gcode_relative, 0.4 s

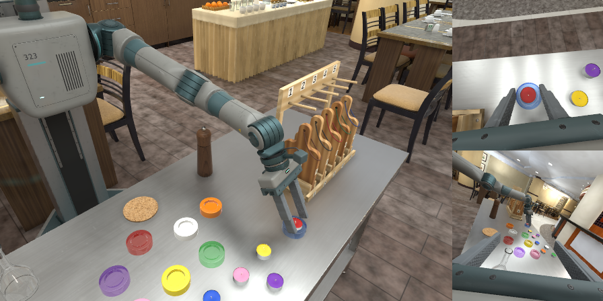R 611 -401 222, 42 89 -16, 89 -37 27, 128. L 951 217 39, 48 4 -87, 7 -100 0, 56. Camera 1165 -312 634, -55 61 -57, 73 68 2

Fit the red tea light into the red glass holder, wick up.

T2 G91 G1 X0.8 Y0.7 Z0.1 A0.0 B0.0 C0.0 S30.7
